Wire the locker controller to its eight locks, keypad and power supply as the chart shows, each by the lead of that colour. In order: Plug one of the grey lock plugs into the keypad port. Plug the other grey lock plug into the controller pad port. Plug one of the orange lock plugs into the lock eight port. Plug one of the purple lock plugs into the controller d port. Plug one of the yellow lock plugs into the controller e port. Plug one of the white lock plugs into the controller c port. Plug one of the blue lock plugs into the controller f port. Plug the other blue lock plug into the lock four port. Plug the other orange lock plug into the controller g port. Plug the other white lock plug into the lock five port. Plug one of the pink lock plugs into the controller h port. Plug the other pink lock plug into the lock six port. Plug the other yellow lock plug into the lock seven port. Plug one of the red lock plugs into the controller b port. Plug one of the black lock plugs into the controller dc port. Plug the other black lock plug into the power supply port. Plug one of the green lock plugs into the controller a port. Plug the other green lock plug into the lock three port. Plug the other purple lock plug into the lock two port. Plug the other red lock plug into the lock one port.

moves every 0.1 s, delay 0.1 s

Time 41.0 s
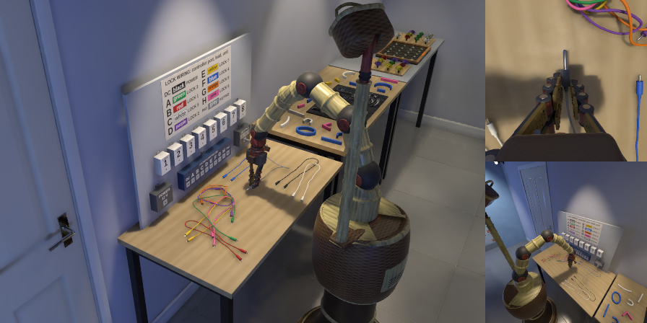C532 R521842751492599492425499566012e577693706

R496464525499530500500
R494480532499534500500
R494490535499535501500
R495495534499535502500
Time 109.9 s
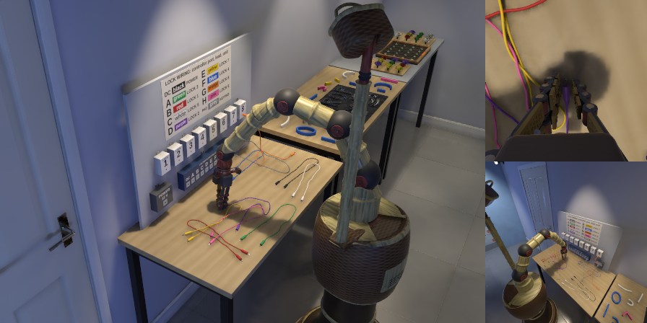C532 R482857717492599493444501583020e551709691

hold
R501498500501500500494
hold
hold
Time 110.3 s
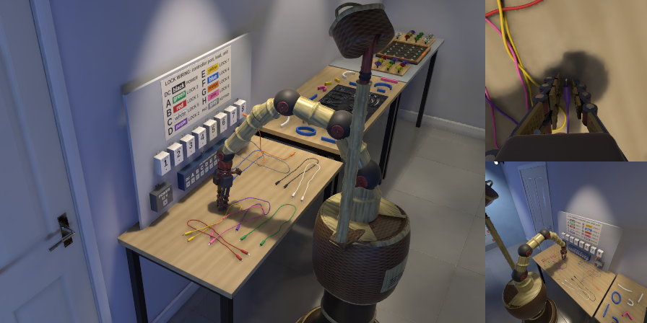C532 R481857717492599494444500583020e551709691

hold
hold
R502498500
R503498501
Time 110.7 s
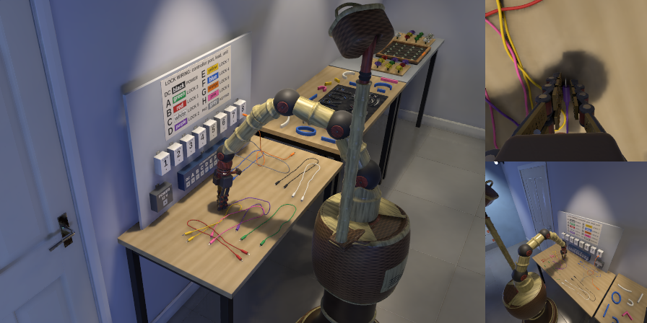C532 R482857717491599494444500583014e551709691

R507498504
R512498507
R515498509
R515498509
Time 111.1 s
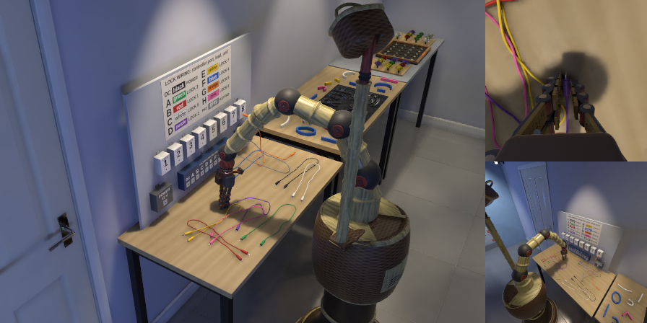C532 R485857720491599494444500583014e553708693

R510500506
R505502502
hold
R502502499
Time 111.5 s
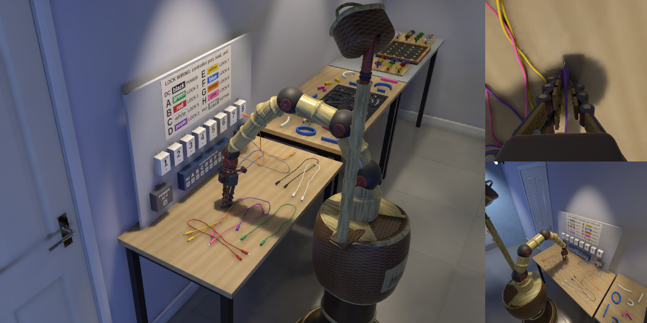C532 R487857721491599494444500583014e554708694

Re492503505
hold
hold
hold
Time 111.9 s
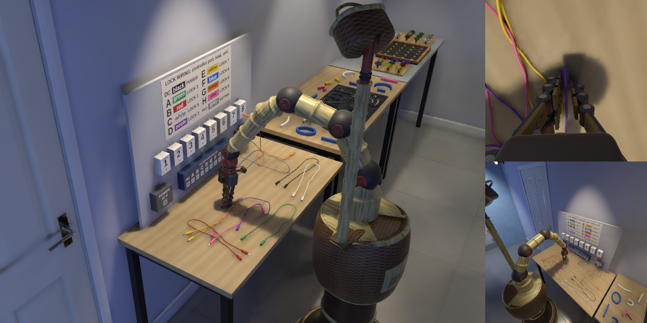C532 R487857721492599494444500583013e554707694

R502502500500500501487
hold
hold
hold
hold
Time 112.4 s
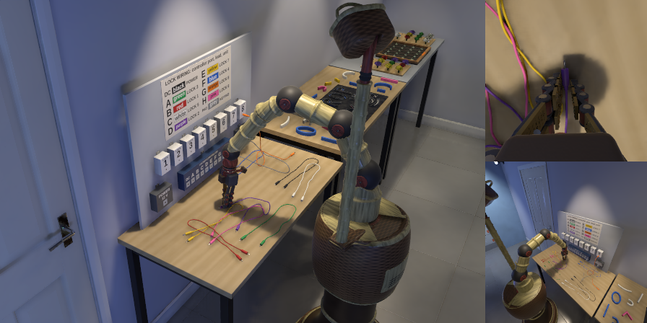C532 R487857721491599494444500583014e554707694

hold
hold
hold
hold
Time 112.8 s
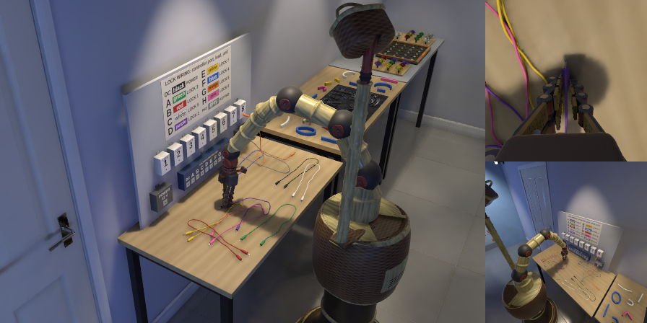C532 R488857721492599494445501583011e554707694

hold
hold
hold
R496492506500506501500
R492485511500511500500
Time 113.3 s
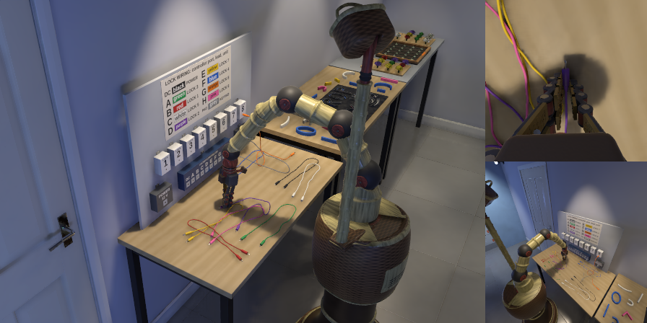C532 R487856722491599494447501585010e554707694

R491492512500512500500
R494505509500510500510
R498509504
hold
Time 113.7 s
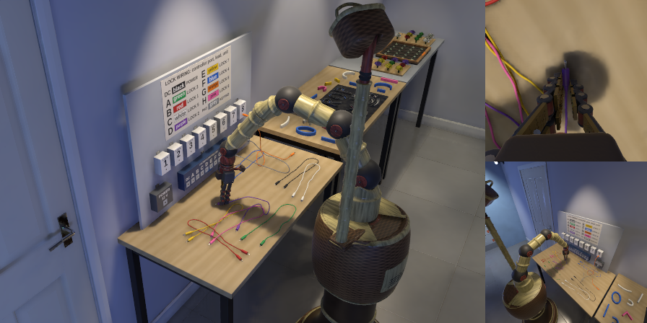C532 R484857726491599495459501591010e552709696

R501497500501500501500
hold
hold
R501499500
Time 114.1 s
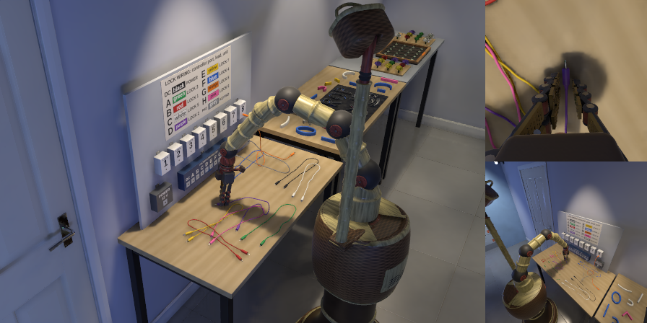C532 R484857726490599495459500591020e553709696

R501501500
R502502500
hold
hold
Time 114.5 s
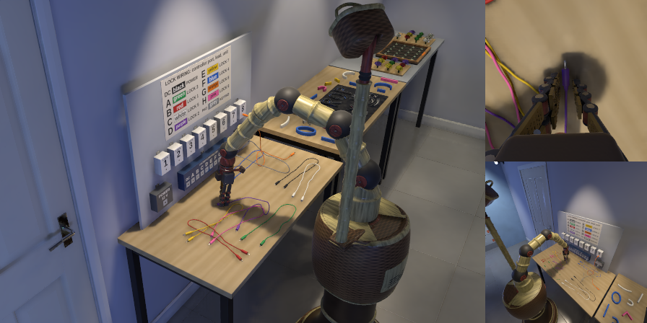C532 R484857726490599495459500591020e552709696

R502500500500500500480
hold
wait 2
R501500500
hold
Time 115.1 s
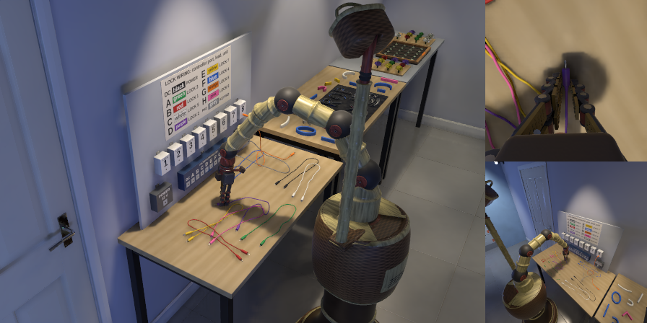C532 R484857726490599495459500591011e552710696

hold
hold
hold
hold
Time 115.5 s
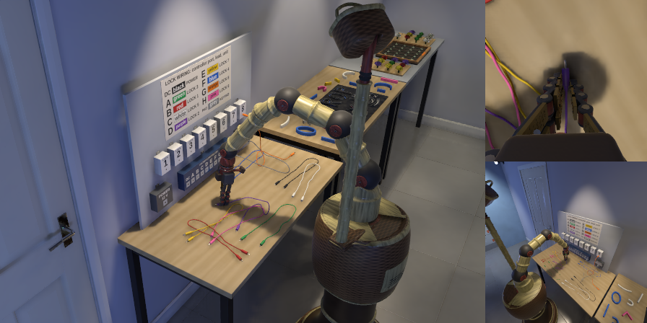C532 R484858726490599495459500591010e552710696

R505481502500503500500
R508462503500506500500
R507445505500508501500
R506442506500511500500
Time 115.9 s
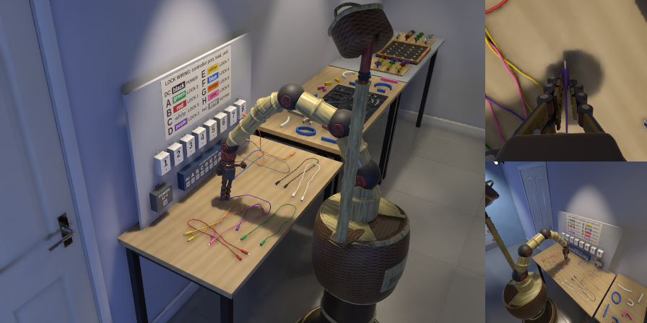C532 R486845727489599496466500594010e558701694

R502449516499520500500
R500462526499529501500
R499478533499534501500
R499488535500535502500
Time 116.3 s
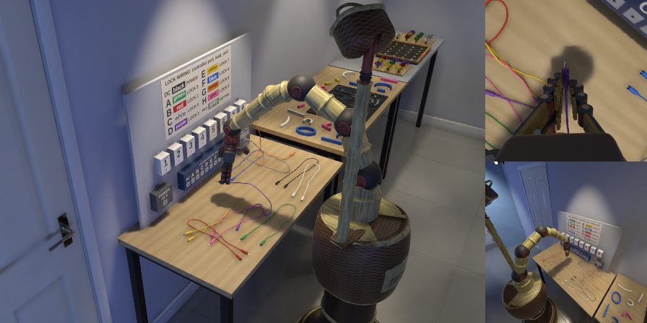C532 R486829736487599500503501600010e565694694

R499496535501535502500
R496499535502533502500
R488509532501525501500
R480521527501515501500
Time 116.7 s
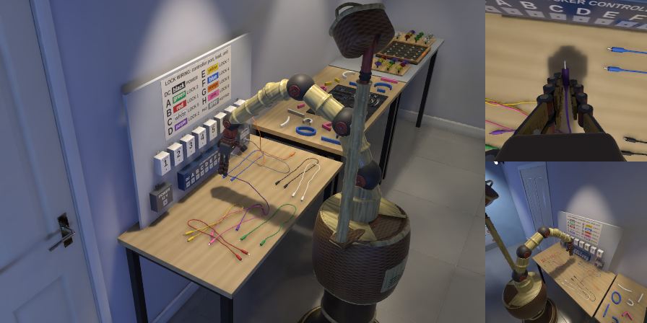C532 R482831752487599506549501587010e562698700

R478520520501507500500
R482509514
R491500506
R499498501
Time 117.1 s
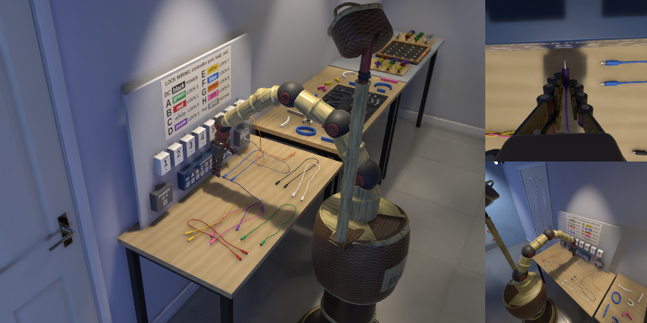C532 R475836758488599507552500585010e556706704

hold
R501498500500500501500
hold
R501499500
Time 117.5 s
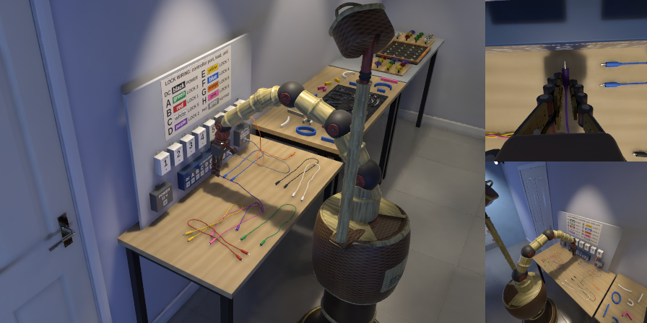C532 R475836757487599508552500585010e556706704

hold
R500498500
R496499503500499500500
R492500505
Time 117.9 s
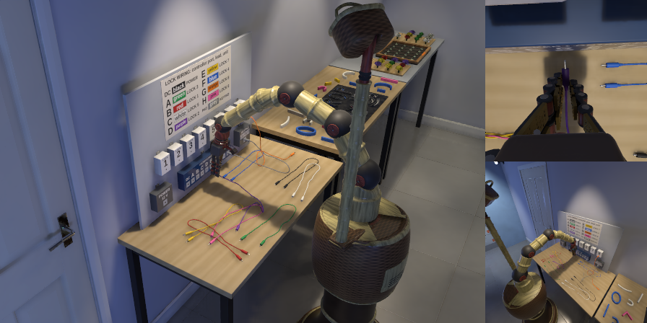C532 R474836758487599508552500586010e555707704

R492499506
R494497504
R496493503
R495492503
